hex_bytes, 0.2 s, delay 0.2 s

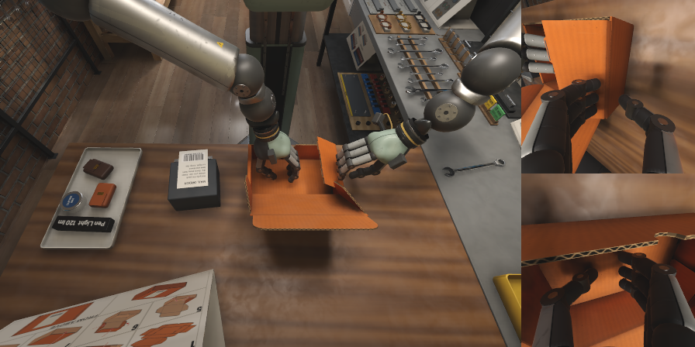R 68 584 354, 29 94 -18, 96 -29 7, 29, tips 0 -24 144, 23 23 147, 0 23 147, -23 23 147. L 231 520 324, -54 84 -5, 84 54 -3, 28, tips 0 25 145, 23 -19 145, 0 -21 146, -23 -23 147. Base. Camera 612, 1 86 52, 100 -2 0

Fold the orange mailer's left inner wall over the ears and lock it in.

7FF7F97FF800800800AB28008008008008008008008008008008008007F582B8496BC7FB7FEC178008008008007F38058008057EF800800800800800800
